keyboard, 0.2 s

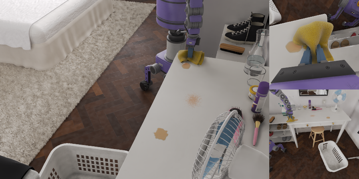R 305 882 1389, 0 100 1, 37 -1 93, 20. Base. Camera 1678, -3 64 77, 100 4 0

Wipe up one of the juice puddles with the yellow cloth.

> a10 f3 s27 x9
